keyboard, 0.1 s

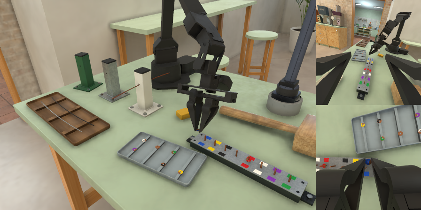R 89 352 490, -18 91 -37, -77 10 63, 11. L 314 215 295, -82 7 56, 55 -11 83, 66. Camera 419, -2 50 87, 100 5 0

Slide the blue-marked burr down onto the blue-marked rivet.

R> d6 f2 w2 x10
